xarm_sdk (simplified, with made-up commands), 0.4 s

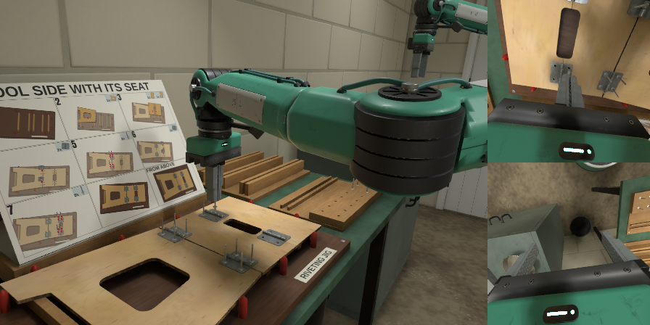R 458 -344 320, 0 0 -100, 0 100 0, 110. L 648 468 81, 0 0 -100, 1 100 0, 1. Base. Camera 218 972 338, 56 -78 -27, -81 -59 4
right.set_servo_cartesian([458.2, -343.6, 319.8, 180.0, -0.1, -180.0])
right.set_gripper_position(850)
left.set_servo_cartesian([647.9, 467.6, 81.0, -180.0, 0.1, 179.7])
left.set_gripper_position(8)
base.move(0.0, 0.0, 0.0)

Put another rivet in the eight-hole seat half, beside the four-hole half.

right.set_servo_cartesian([458.3, -343.5, 319.8, 180.0, -0.1, -180.0])
left.set_servo_cartesian([647.6, 467.5, 66.6, -180.0, 0.0, 179.7])
left.set_gripper_position(132)
